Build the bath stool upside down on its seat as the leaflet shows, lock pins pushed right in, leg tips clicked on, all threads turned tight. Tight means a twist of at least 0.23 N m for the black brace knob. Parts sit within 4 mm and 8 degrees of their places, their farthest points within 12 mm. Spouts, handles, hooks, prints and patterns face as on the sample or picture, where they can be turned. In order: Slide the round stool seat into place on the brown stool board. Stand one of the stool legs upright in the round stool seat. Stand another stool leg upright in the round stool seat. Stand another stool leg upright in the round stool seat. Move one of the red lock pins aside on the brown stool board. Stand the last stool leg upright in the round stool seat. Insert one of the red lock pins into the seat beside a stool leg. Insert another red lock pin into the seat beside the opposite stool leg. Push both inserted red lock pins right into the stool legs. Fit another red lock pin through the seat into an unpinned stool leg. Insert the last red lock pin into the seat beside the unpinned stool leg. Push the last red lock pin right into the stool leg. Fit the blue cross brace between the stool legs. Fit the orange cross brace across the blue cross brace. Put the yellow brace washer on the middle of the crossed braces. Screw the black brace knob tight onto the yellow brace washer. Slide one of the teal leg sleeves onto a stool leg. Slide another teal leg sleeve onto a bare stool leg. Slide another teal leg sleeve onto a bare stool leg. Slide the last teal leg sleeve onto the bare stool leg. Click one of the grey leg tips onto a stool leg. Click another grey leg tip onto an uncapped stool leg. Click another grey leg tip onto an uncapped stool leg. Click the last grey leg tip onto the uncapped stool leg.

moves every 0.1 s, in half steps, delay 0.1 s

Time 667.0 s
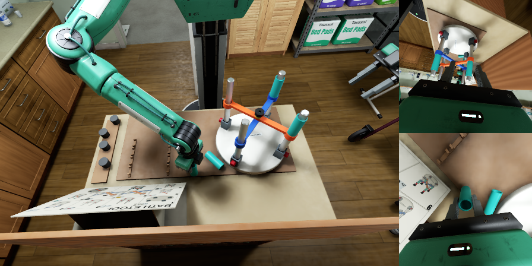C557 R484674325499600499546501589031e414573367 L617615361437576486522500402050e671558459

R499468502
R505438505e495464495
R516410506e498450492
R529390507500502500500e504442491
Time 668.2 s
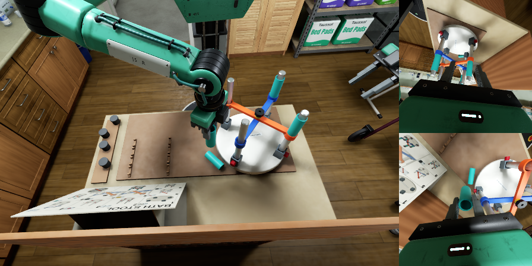C557 R503618329499600499551501586031e418543364 L617615361437576486522500402050e671557459

R550380512500504500500e543442500
R562394516500504500500e555450499
R572412517500504500500e567460496
R568448518e565478494
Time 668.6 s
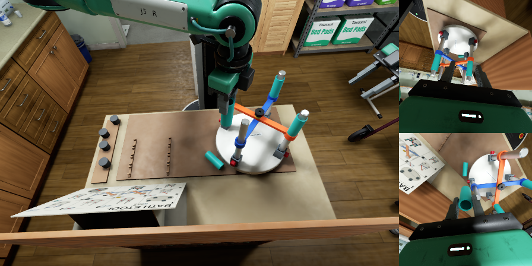C557 R515593332499600499554501584031e427530364 L617614361437577486522500402050e671558459

R555482515500502500500e552492495
R529510509500502498500
R509522504
R499518502
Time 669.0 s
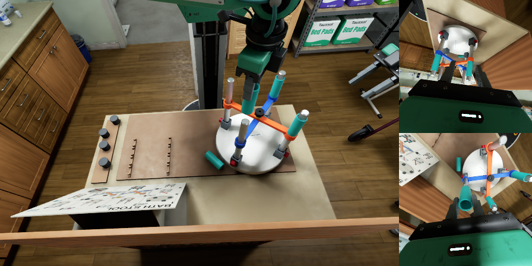C557 R527588335498600499555501583031e438527363 L617615361437576486522500402050e671558459

R497508503
hold
hold
hold
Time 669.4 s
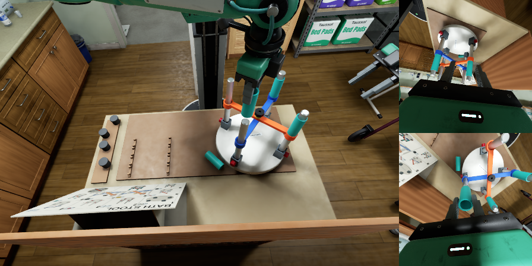C557 R527590334499600499555501583031e438529362 L617614361437577486522500402050e671558459

hold
hold
R498506500
R498516500
R500524500499500502500
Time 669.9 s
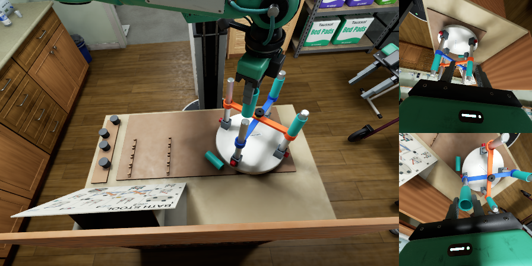C557 R527591334499600499555501583031e438529362 L617615361437576486522500402050e671558459

R500526500
R500526500
R498526500
R497524503
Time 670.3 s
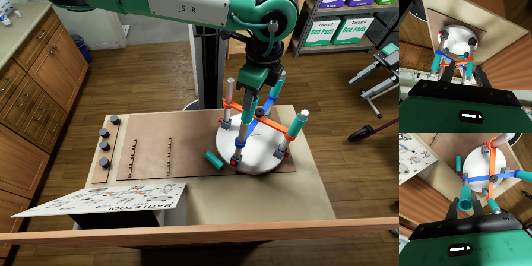C557 R528597334498600499555502583031e439532362 L617615361437576486522500402050e671558459

R497526503
R498538500e507518496
R499552502e511522495
R497562503
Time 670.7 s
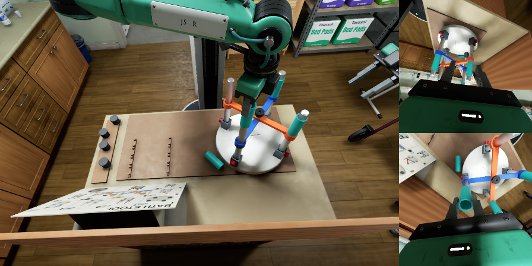C557 R528603334498600499555502583031e439535361 L617615361437576486522500402050e671558459

R496566501
R496568501
R499566502
R499554502
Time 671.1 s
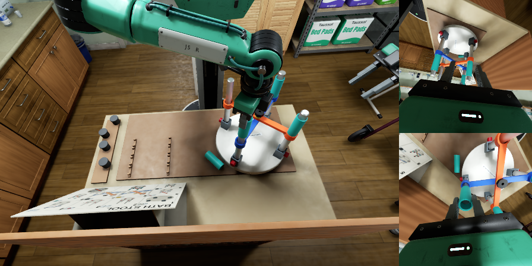C557 R528617334498600499555502583031e440543360 L617615361437576486522500402050e671558459

R498538500e510522498
R497520503e506510499
Re506502499 Le501502494
hold
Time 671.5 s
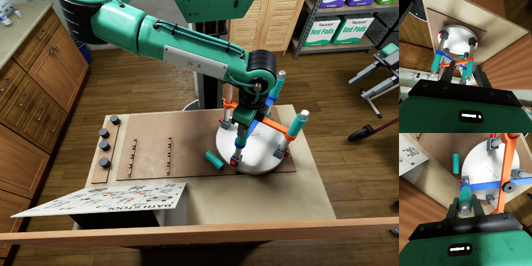C557 R528626333498600498555502583031e441547359 L617614361437576486522500402050e671557459

hold
R499502502500500500510
hold
hold
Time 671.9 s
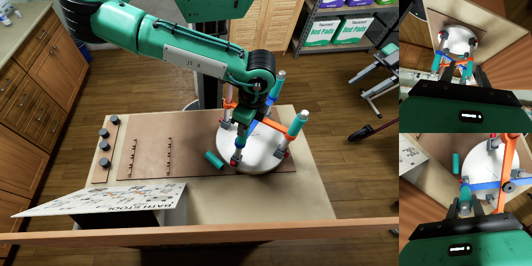C557 R528626334498600498555502583033e441547359 L617615361437576486522500402050e671558459

hold
R497494503
R496478501
R496460501
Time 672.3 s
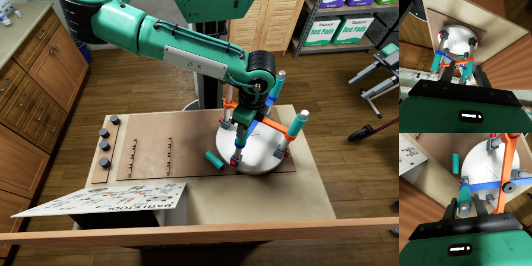C557 R528627334498600498555502583041e441547359 L617615361437576486522500402050e671558459

R492436502
R481422505500502500500
R449438510500504500500e455462509
R420468518502506500500e427474514
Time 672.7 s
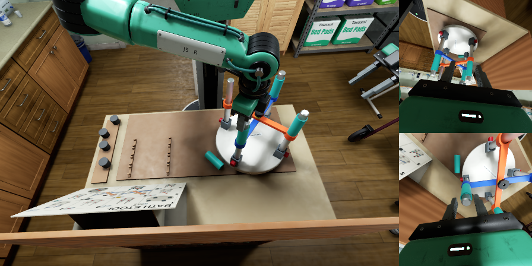C557 R526615334498600498556503583041e438541360 L617615361437576486522500402050e671558459

R406508519502508500500
R414544517500510500500
R443588512500510500500
R475620508502510500500e495562495
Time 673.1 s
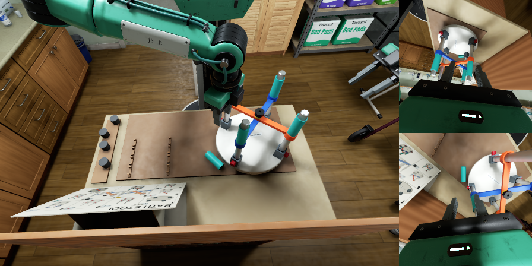C557 R509615337498600499560502580041e422540363 L617614361437577486522500402050e671558459

R491638506502510500500e514574490
R495640505500512500500e519576493 Le499504494
R493642504500512500500e520584497
R491642504500510500500e523588501
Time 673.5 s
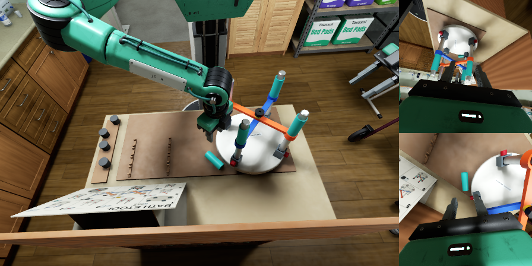C557 R506643338498600500566501575041e422554362 L617614361437576486522500402050e671557459

R493632504500508498500e525578502
R495618503500508498500e526572504
R496586501e520554505
R499550502
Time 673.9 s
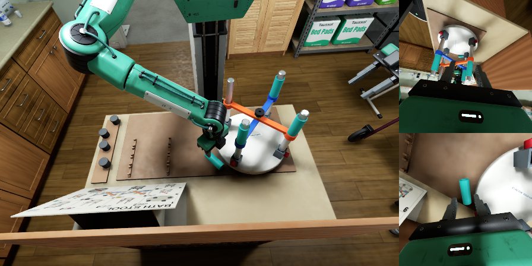C557 R504671338499600500571501570041e427571363 L617615361437577486522500402050e671558459

R497524503
R499508502
hold
hold
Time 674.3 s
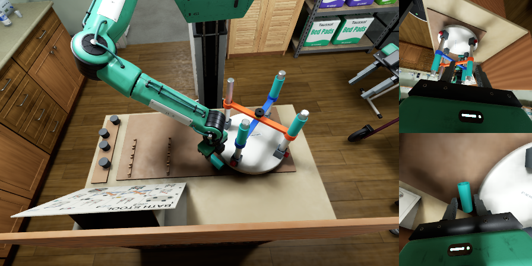C557 R504679338499600500571501570041e428575363 L617615361437576486522500402050e671558459

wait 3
R498508500500502500500
R498520500
R498534500498502499500
R498540500498504499500
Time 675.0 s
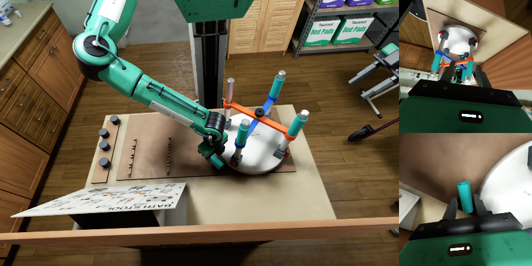C557 R504681338499600500572501569041e429577364 L617615361437576486522500402050e671558459

R498536500498504499500
R498526500
R498512500
hold
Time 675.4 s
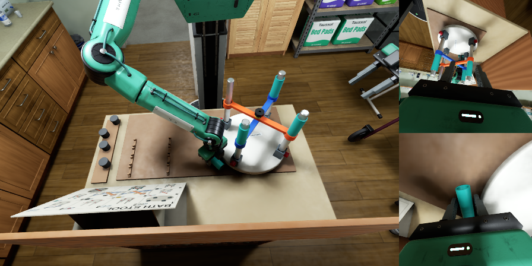C557 R505688338500600499573501568041e430582365 L617615361437576486522500402050e671558459

hold
hold
R498498500500500500486
hold
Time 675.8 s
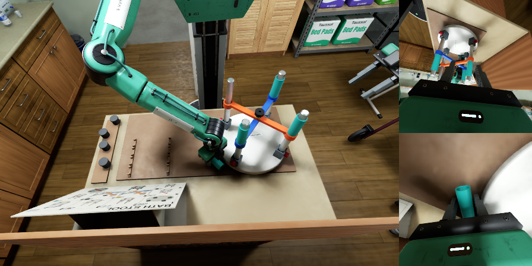C557 R505689338500600499573501568041e431582365 L617615361437576486522500402050e671558459

hold
hold
R499490502
R499474502500500500496e499482494
R499444502e488466493
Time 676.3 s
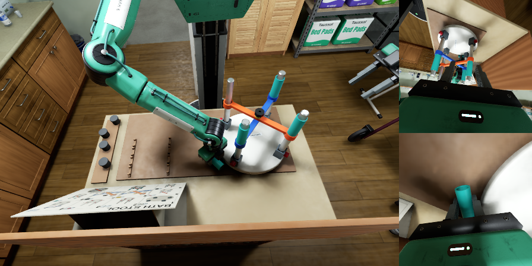C557 R505688338500600499573501568031e431582365 L617615361437576486522500402050e671558459

R498412500e481446490
R493392506499498494500e462438495
R488386517497492486500e439434503
R477392532495484472500
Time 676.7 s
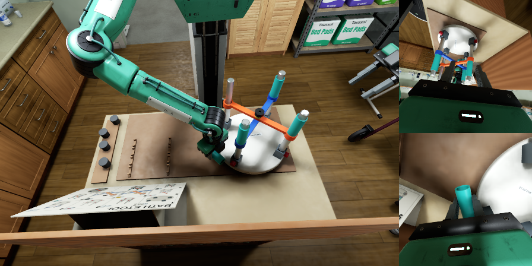C557 R504672338501600498573501568031e425571363 L617615361437576486522500402050e671558459

R466400547492474459500
R457406560490470449500
R455406567489468445500e346488587
R458406566488466443500e363488595
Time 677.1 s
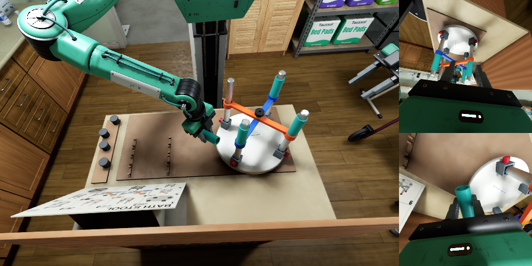C557 R498651347528596495559487579031e399562372 L617615361437576486522500402050e671558459

R466408564488466443500
R482408560490466443500
R497410556491466445500
R514412550489466445500
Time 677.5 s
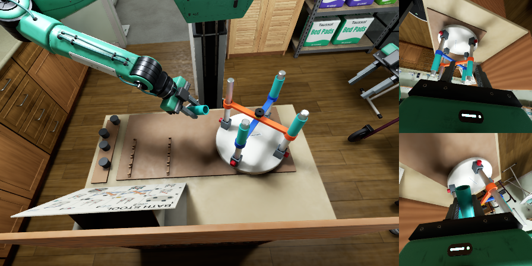C557 R492631360564577500530476592031e373561392 L617614361437576486522500402050e671558459

R532412546488468443500
R552414543488468443500
R572416540488466443500
R585418537488466443500e546582470
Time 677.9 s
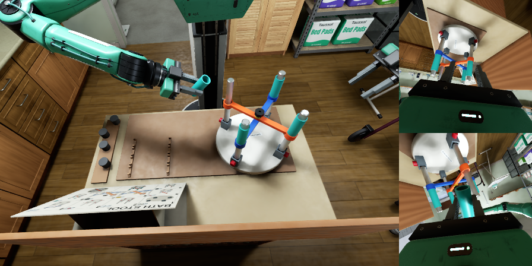C557 R498613370587547513497478597031e367571402 L617614361437577486522500402050e671558459

R592418533490468443500
R585428529492470449500e578610466
R568448526491476457500e581618484
R546478520494484468500e565598498
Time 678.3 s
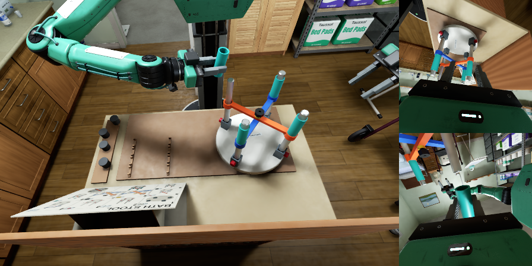C557 R516597377594513533468492594031e379589396 L617615361437577486522500402050e671558459

R521508511498492484500e538560505
R505520505
R498514500
hold
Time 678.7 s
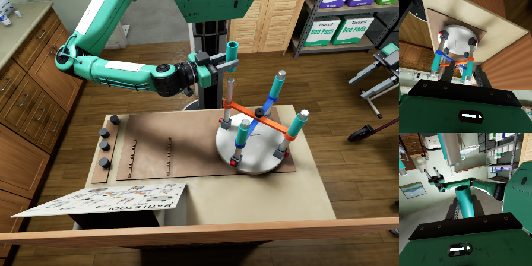C557 R523596379592500540460500592031e387603396 L617615361437576486522500402050e671558459

R499500502
hold
hold
R497498503500500498500
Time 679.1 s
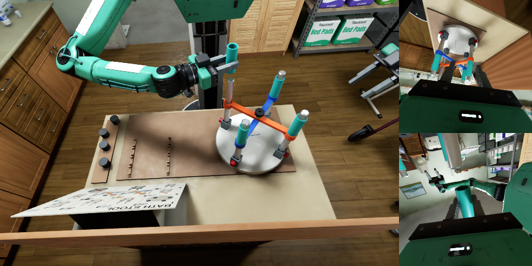C557 R523597379592501540460499592031e388603396 L617615361437576486522500402050e671558459

hold
hold
hold
R500506502
R502516501
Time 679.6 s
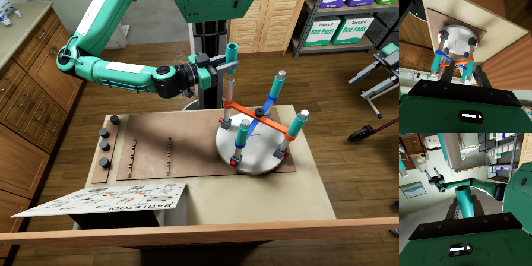C557 R523597379592500540460500592031e388604396 L617615361437576486522500402050e671558459

R502522501
R502524501
R502522501500500498500
R503518503
